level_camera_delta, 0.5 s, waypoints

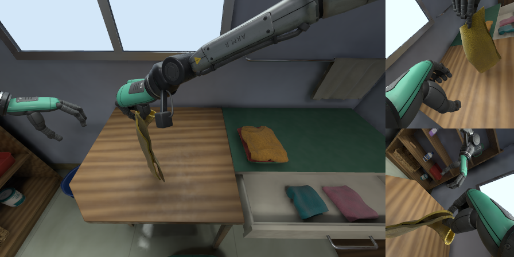R -160 285 337, -19 92 34, -98 -21 0, 0, tips 16 35 125, 17 50 125, 7 45 63, -10 43 56, -22 42 51. L -376 334 336, 26 97 1, -73 20 -65, 60, tips 15 -9 125, 21 -84 125, 4 -84 125, -13 -84 121, -28 -87 109. Base. Head 0 41. Camera 1376, 0 70 71, 100 0 0

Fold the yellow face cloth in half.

R500500500t504538481i507469481m500500500r500500500l501499501 L500500500500500500501t500499500i500500500m500500500r500500500l500501500 B500500500
